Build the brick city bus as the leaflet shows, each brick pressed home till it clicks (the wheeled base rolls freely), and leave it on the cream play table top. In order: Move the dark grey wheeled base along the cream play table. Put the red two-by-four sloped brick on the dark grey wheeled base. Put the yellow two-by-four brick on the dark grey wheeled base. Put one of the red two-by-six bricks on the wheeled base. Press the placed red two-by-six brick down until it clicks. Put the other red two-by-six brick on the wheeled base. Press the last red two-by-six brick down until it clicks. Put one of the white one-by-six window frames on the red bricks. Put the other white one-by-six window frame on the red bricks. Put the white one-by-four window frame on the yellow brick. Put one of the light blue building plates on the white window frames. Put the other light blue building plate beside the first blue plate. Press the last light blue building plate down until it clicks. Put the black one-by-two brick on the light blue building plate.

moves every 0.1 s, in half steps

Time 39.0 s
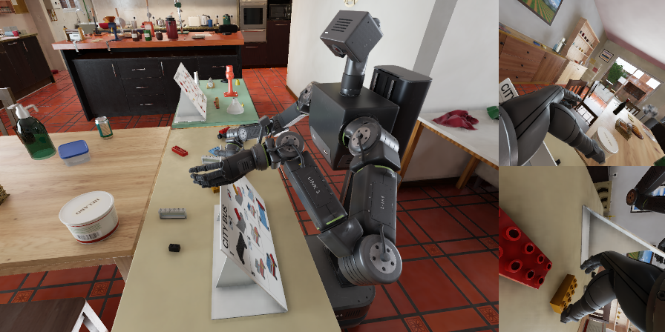C533 R471651463436571471542500409074t513496605i519583605m505583606r492534556l483533550e537631548 L474578380413523544545500589080t513510603i518411604m503411605r489410602l476412586e561609332

hold
R497502500
R493506498
R488514494
R481520492
R478524491
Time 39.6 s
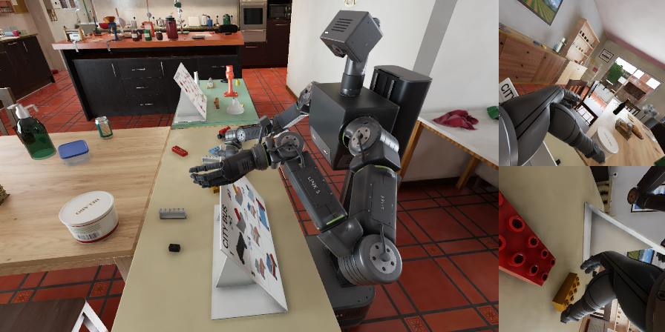C533 R468653462436571470542500409074t513496605i519583605m505583606r492534556l483533550e536632547 L474578380413523544545500589080t513510603i518411604m503411605r489410602l476412586e561609332

R477524490
R481522492498500501500
R484518492
R489512496
R493508498
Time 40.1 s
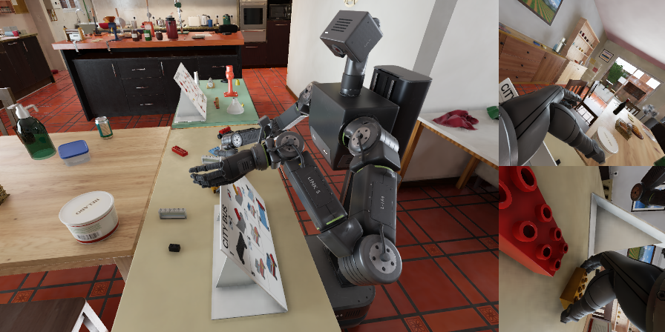C533 R464658460436570470542500409074t513496605i519583605m505583606r492534556l483533550e534633543 L474578380413523544545500589080t513510603i518411604m503411605r489410602l476412586e561609332

hold
hold
hold
R502500499t500502500i501496501m500498500
R503500498t500504500i501494501m500496500
Rm500496500
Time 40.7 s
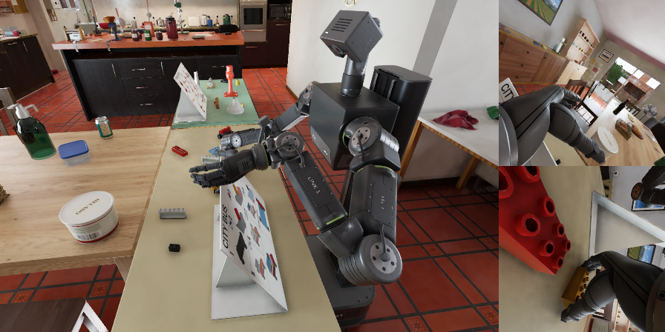C533 R464658460436570470542500409071t513498605i519582605m505581606r492534556l483533550e534634543 L474577380413523544545500589080t513510603i518411604m503411605r489410602l476412586e561609332

Rt500503500i501495500m500496500
Rt500503500i501496500m500496500
R501498502t500503500i501496500m500495500
R501490502t500503500i501495500m500495500
R501478504t500498500i501494500m501500500
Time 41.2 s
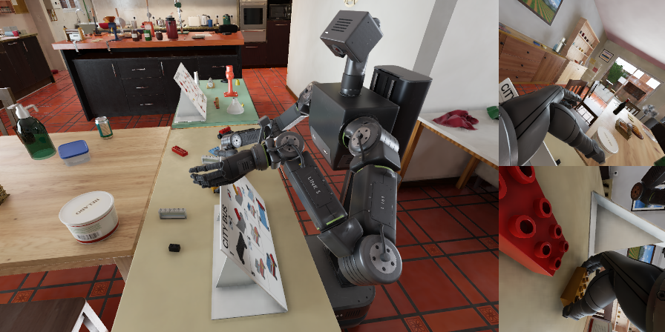C533 R464657459436570470542500409062t513501605i520576605m505575606r492534556l483533550e534634543 L474578379413523544545500589080t513510603i518411604m503411605r489410602l476412586e561609332

R502460516500504500500i500495500e500492510
R504446535500510500500t500503500i500499500m500498499
R507440565500516500500t501514500i500497500m500494499r500500498l500500499
R509442591500522500500t501523499i499493500m499490498l500500498
R511448610500526500500t501523499i499490500m500489499r500500497
